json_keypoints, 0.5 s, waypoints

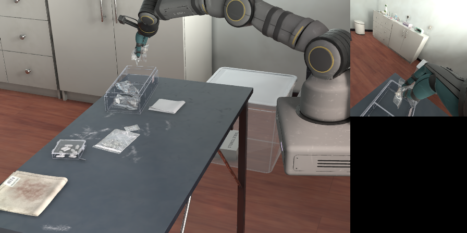R 607 -410 131, 37 -4 -93, -12 -99 0, 0, tips 4 30 104, 16 39 104, 5 38 53. Base. Camera 312 1308 754, 9 -89 -45, -100 -9 -3
{"arm": {"points": [562.3, -404.5, 242.2, 608.4, -399.8, 131.0, 606.0, -419.6, 131.0], "thumb": [3.7, 29.7, 104.1], "index": [15.6, 39.5, 104.4], "middle": [5.4, 37.7, 52.6]}, "base": [0.0, 0.0, 0.000]}

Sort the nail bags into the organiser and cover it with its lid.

{"arm": {"points": [561.6, -404.2, 176.2, 607.6, -399.4, 65.1, 605.3, -419.3, 65.1], "thumb": [13.9, 45.2, 99.5], "index": [16.8, 26.7, 98.6], "middle": [5.4, 37.7, 52.5]}}
